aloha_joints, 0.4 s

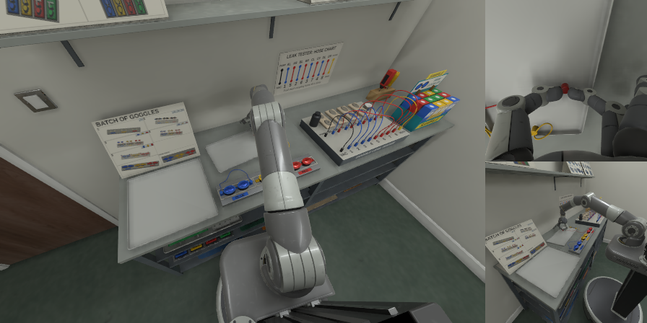R joints 5 65 -13 51 -5 73 -54, 803 -135 840, 7 2 -100, 96 27 7, 7, tips 0 -18 159, 30 123 158, 0 13 161, -30 123 158. Torso joints 729. Base. Camera 14 139 1592, 61 -15 -78, -24 -97 0
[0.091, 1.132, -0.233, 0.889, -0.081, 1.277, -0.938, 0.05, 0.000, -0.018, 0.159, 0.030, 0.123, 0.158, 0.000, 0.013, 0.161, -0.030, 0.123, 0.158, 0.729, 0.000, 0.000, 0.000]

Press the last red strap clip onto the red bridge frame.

[0.090, 1.120, -0.234, 0.889, -0.088, 1.292, -0.942, 0.00, 0.000, -0.012, 0.155, 0.030, 0.110, 0.168, 0.000, 0.005, 0.156, -0.030, 0.110, 0.168, 0.729, 0.000, 0.000, 0.000]
